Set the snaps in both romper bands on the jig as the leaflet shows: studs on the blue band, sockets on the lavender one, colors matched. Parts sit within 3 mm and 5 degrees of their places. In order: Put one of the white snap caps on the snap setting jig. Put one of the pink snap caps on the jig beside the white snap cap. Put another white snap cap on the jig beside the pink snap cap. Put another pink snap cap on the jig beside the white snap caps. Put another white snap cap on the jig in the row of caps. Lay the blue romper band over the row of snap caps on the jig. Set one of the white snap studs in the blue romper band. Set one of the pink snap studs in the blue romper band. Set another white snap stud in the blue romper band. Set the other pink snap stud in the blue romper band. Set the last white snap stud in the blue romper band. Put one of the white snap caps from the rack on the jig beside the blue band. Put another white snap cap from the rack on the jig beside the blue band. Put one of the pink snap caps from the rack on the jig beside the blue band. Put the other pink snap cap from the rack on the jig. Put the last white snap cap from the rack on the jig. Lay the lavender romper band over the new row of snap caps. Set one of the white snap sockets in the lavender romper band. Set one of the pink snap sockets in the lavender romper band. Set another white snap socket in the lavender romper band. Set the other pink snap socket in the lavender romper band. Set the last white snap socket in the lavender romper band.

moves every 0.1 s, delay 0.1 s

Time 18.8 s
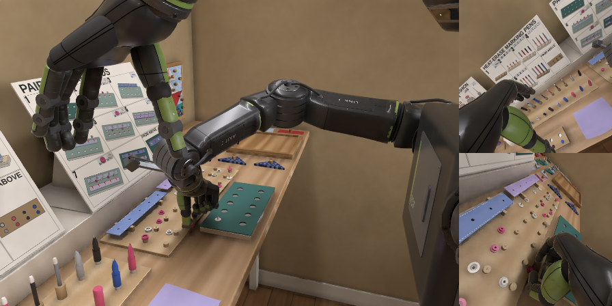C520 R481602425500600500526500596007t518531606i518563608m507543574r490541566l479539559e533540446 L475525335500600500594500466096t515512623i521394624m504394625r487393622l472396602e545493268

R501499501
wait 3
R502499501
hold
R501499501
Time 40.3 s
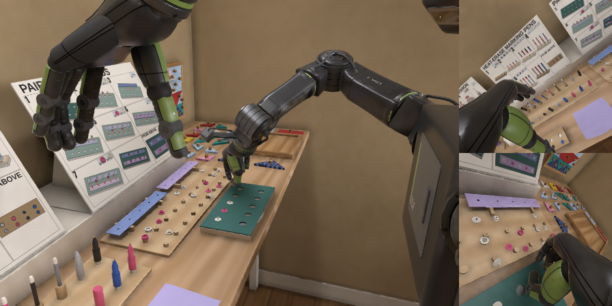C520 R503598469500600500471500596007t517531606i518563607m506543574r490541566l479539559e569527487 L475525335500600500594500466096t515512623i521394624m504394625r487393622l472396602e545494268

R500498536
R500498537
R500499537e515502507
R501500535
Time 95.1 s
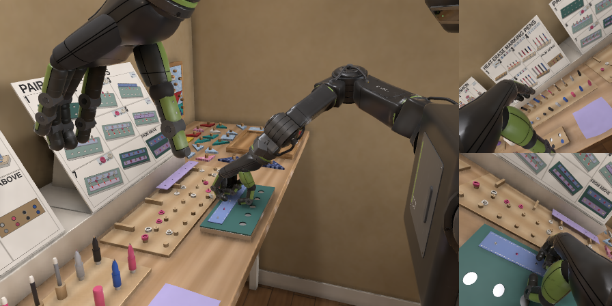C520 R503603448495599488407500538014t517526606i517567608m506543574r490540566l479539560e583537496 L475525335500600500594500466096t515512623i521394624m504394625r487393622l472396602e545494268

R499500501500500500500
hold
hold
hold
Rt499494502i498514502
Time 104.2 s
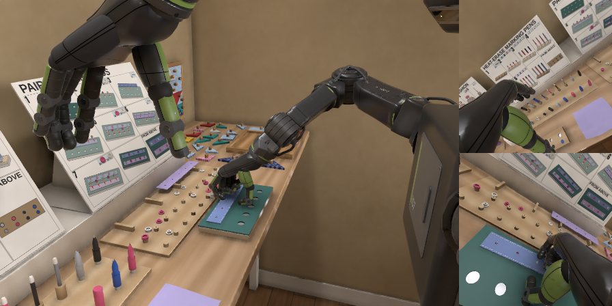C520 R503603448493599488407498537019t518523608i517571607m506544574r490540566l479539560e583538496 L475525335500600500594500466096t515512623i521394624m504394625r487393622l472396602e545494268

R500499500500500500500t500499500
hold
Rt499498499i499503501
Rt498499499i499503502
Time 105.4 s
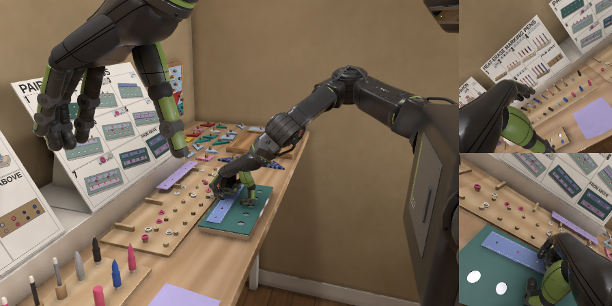C520 R503603447493599488407498537024t517519607i517573607m506544574r490540566l479539560e583538496 L475525335500600500594500466096t515512623i521394624m504394625r487393622l472396602e545494268

Ri498508501
Ri498508501
hold
Ri498508502
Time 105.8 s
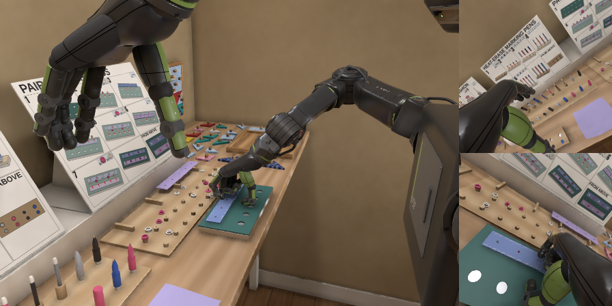C520 R503603447493599488407498537026t517518607i516574607m506544574r490540566l479539560e583538496 L475525335500600500594500466096t515512623i521394624m504394625r487393622l472396602e545494268

Ri498508502
hold
Ri498508503
hold
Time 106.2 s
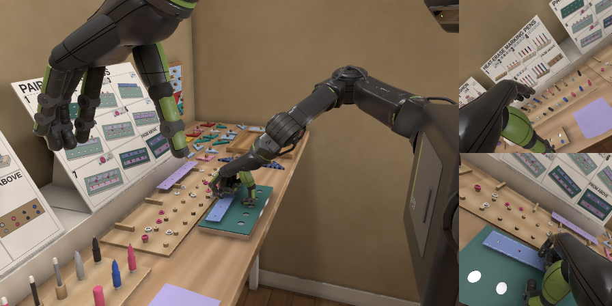C520 R503602447493599488407498537026t517518607i516576606m506544574r490540566l479539560e583538496 L475525335500600500594500466096t515512623i521394624m504394625r487393622l472396602e545494268

R500501501
R500501501i498506503
hold
hold
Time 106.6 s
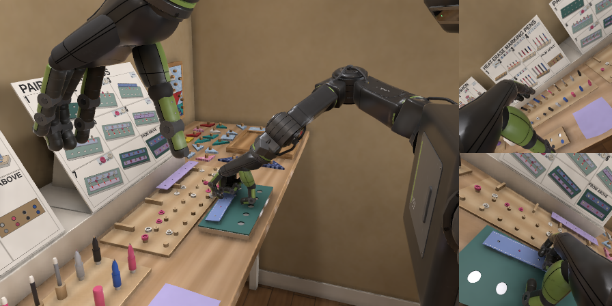C520 R503602447493599488407498537027t517518607i516577607m506544574r490540566l479539560e583538496 L475525335500600500594500466096t515512623i521394624m504394625r487393622l472396602e545494268

R500502501i499505503
R501508501
R502513501501501500500
R502511501i499505503
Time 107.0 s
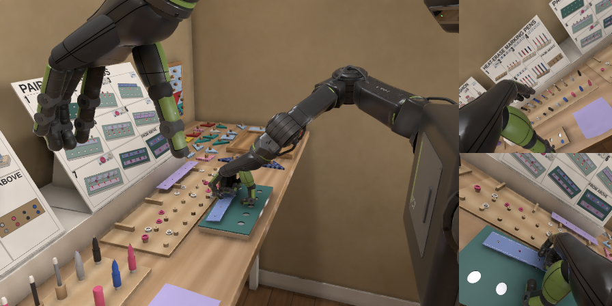C520 R503603447492599488407497537027t517518607i516576607m506544574r490540566l479539560e583538496 L475525335500600500594500466096t515512623i521394624m504394625r487393622l472396602e545494268

R502510501501501499500t499500500i499502501
R502510501t500501500i500499500
R503511501t500504500i501496500m500500498r500500498l500500498
Rt500503500i501495499m500500497r500500497l500500497
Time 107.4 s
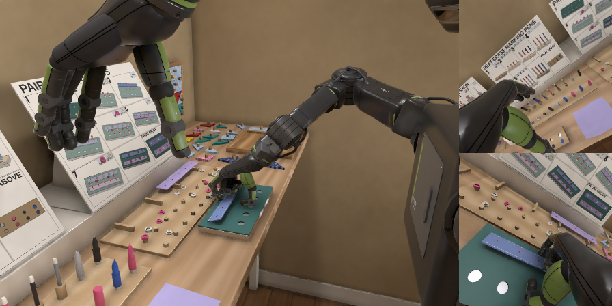C520 R503603447492599490408496538027t516519606i516579609m506544574r490540566l479539560e583539496 L475525334500600500594500466096t515512623i521394624m504394625r487393622l472396602e545494268

Rm500500497
Rm500500497r500500497l501500497
Rt500497501i500499499m500500503r500500502l500500502
Rr500500502l500500502
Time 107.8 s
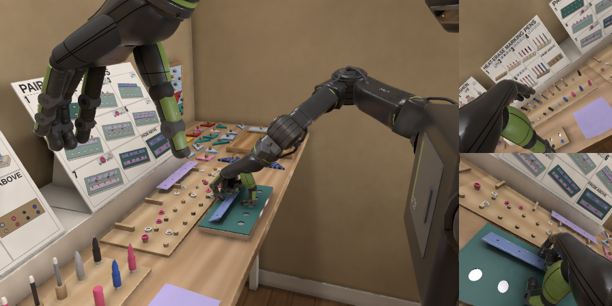C520 R504603447492599490408497538024t517521605i516576608m506544571r490540563l479539557e583539496 L475525334500600500594500466096t515512623i521394624m504394625r487393622l472396602e545494268

Rt499497502m500500505
Rt499497502i500499500r500500502l500500502
R502510501t499497502m500500503l500500501
Rt499496502r500500501
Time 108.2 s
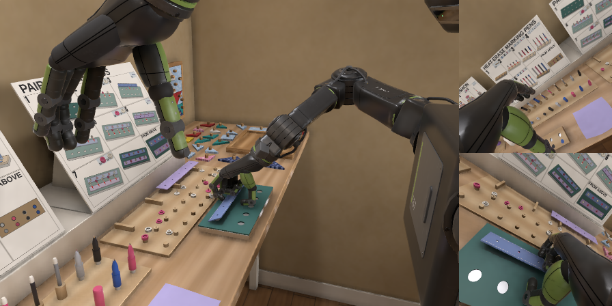C520 R503603447492599490408497538025t517520606i516576607m506544575r490540565l479539559e583539496 L475525334500600500594500466096t515512623i521394624m504394625r487393622l472396602e545494268

Rm500500501
Ri500499501
Rm500500499
R503510501501500499500m500500498
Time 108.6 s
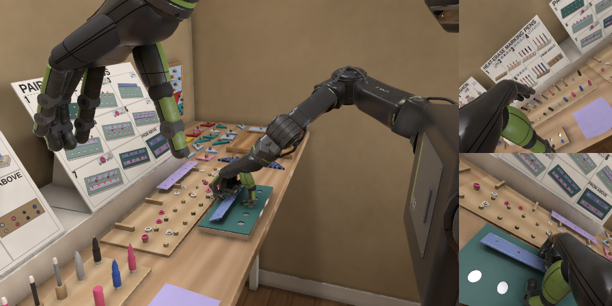C520 R503603447493599490408497538025t517519606i516575607m506544576r490540566l479539560e583538496 L475525334500600500594500466096t515512623i521394624m504394625r487393622l472396602e545494268

R502509501500500498500t499496502
R502507501499500498500
R502506501499500498500m500500499
R502504501500500498500
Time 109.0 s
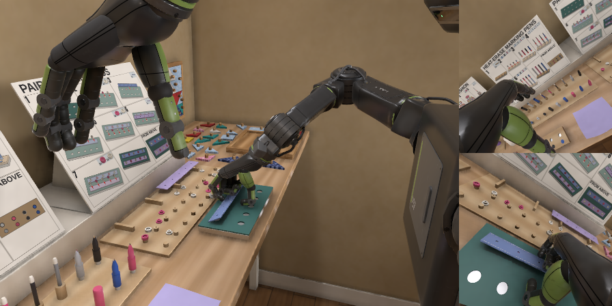C520 R503603447495599489408499538026t517519607i516575608m506544574r490540566l479539560e582538496 L475525334500600500594500466096t515512623i521394624m504394625r487393622l472396602e545494268

R501504501500500498500t498496501i499500500
R501503501
R501503501
R500503501m500500501
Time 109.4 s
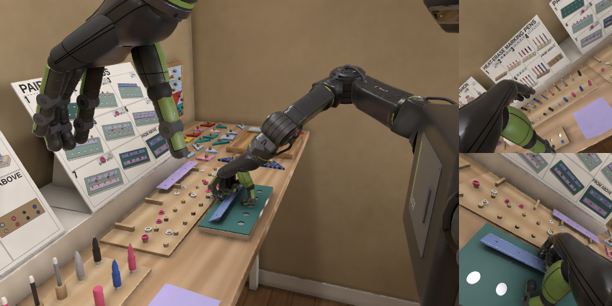C520 R503603448497599489408502538027t516517607i516574608m506544574r490540566l479539560e582538495 L475525335500600500594500466096t515512623i521394624m504394625r487393622l472396602e545494268

Ri500501500
Rt499499500
hold
Rt499500499
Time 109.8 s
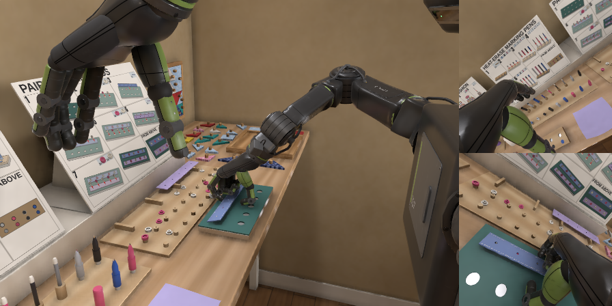C520 R502603448497599489408502538028t516516607i516575608m506544575r490540566l479539560e581537495 L475525335500600500594500466096t515512623i521394624m504394625r487393622l472396602e545494268

R501503501
Rt499501499
R501503501t500501499
hold
Rt501501500
hold
Ri499501501
R500502501
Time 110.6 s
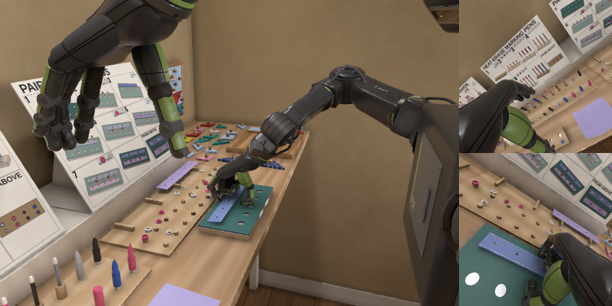C520 R502603448497599489408502538026t516518606i517575607m506544575r490540566l479539560e581538495 L475525335500600500594500466096t515512623i521394624m504394625r487393622l472396602e545494268

R499501501
R499501501
R498500501i499502502
R498500501t499501500
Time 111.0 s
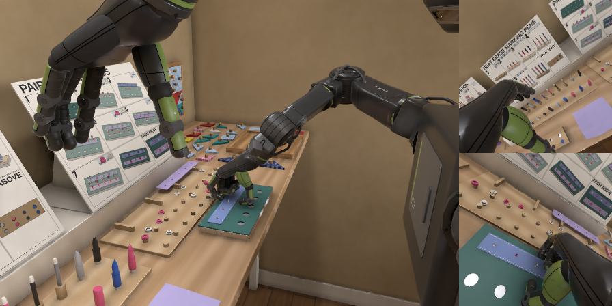C520 R502603448497599489408502538026t517518606i516574607m506544575r490540566l479539560e581538495 L475525335500600500594500466096t515512623i521394624m504394625r487393622l472396602e545494268

R499499501t499500500
R499499500i499503501
R499499500
R500499500
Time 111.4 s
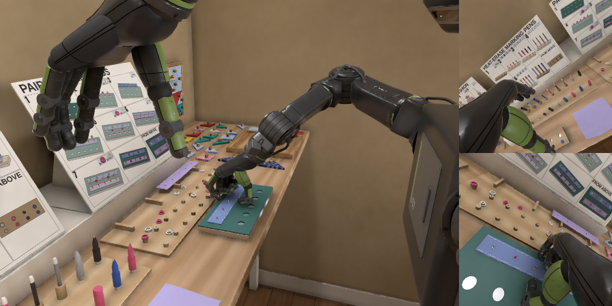C520 R501603448497599489408502538026t516518606i516575608m506544575r490540566l479539560e581537495 L475525335500600500594500466096t515512623i521394624m504394625r487393622l472396602e545494268

Rt501500500
hold
hold
R501494500
R501489499500501499500i500500499
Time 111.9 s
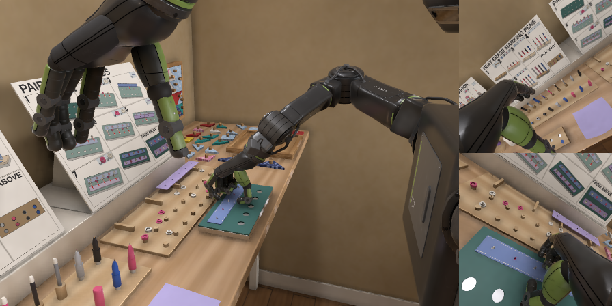C520 R501603448497599489408502538027t516518606i516577608m506544575r490540566l479539560e581537495 L475525335500600500594500466096t515512623i521394624m504394625r487393622l472396602e545494268

R500488498503503499500i500499499
R499491498506505499500
R499493498507506498500i500499500
R500494498507506498500
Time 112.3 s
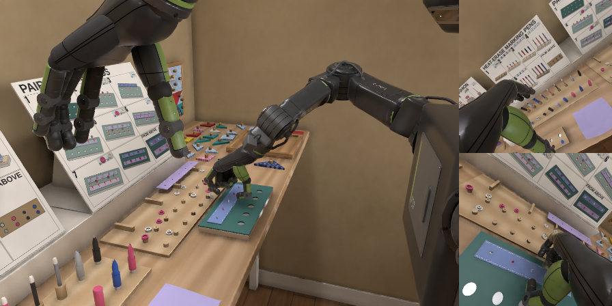C520 R501599448499600494410501544027t517518606i516576608m506544575r490540566l479539560e578535494 L475525335500600500594500466096t515512623i521394624m504394625r487393622l472396602e545494268

R500496498505504499500
R501498499
hold
hold
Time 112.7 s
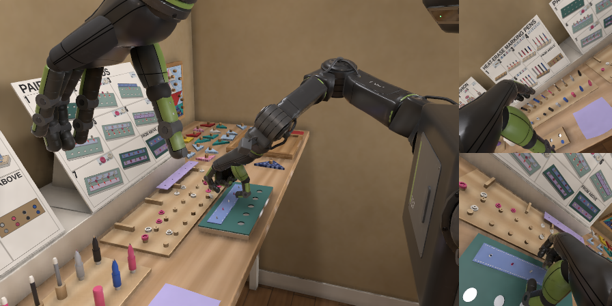C520 R500598448500600500412500548027t517518606i516576608m506544575r490540566l479539560e574532491 L475525335500600500594500466096t515512623i521394624m504394625r487393622l472396602e545494268

R499499498500504500500t500506500i501494500
R496499495500508500500t501512500i502488500
R492499491500512500500
R489499488500516500500i501495500e473493481
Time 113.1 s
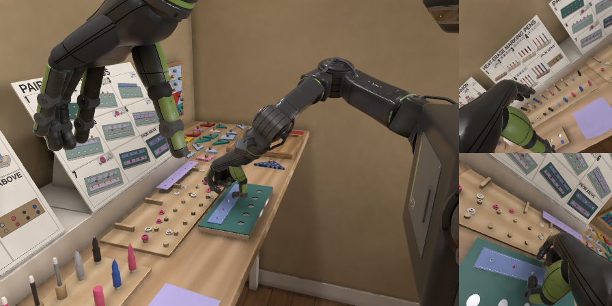C520 R499598446500600500416500555015t517526607i518568608m506544575r490540566l479539560e571532490 L475525335500600500594500466096t515512623i521394624m504394625r487393622l472396602e545494268

R488499487500517500500t500503500i500497500
R488498487500517500500t500496500
R489499489500517500500t499496499i500495499m500500498r500500498l500500499
R489499490500517500500t500499500i500499500m500500499r499500500l501500500
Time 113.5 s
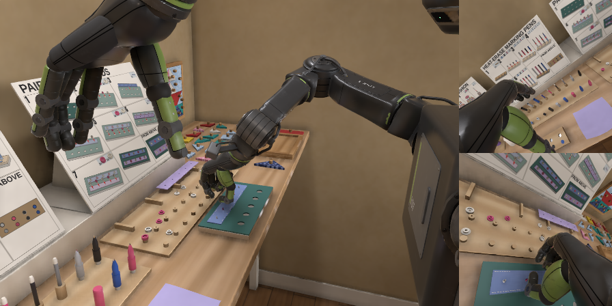C520 R493597441500600499433501574010t517528607i518563608m506544575r490540566l479539560e559530481 L475525335500600500594500466096t515512623i521394624m504394625r487393622l472396602e545494268

R489499490500517500500t500502499i500498499r500500499l500500499
R489499489501517500500t501504500i500502500m500500501r500500501l500500501
R490499487501517500500t500501499i500499499l500501500
R490499487500517500500t500501501i500501501l500500501
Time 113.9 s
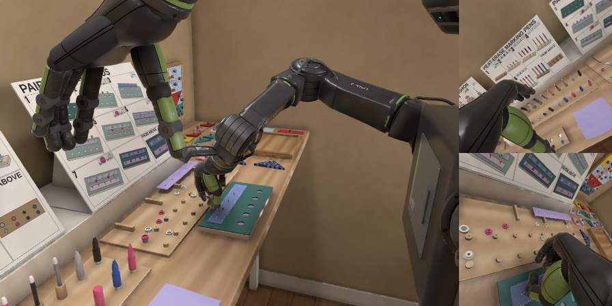C520 R488597436500600500454500589008t518530606i518562607m506544574r490540566l479539559e549530471 L475525335500600500594500466096t515512623i521394624m504394625r487393622l472396602e545494268

R489499488500517500500
R489499489500517500500
R489500490500517501500
R488500489500517501500
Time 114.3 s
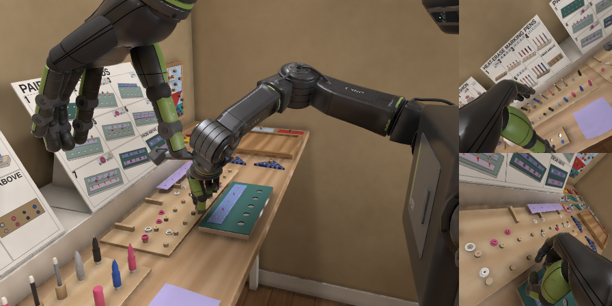C520 R483597430501600500479500598008t517530607i518563608m506544574r490540566l479539560e541532461 L475525335500600500594500466096t515512623i521394624m504394625r487393622l472396602e545494268

R488499489500517500500
R489499489500517500500
R489499489500517500500e488504469
R489499489500517500500
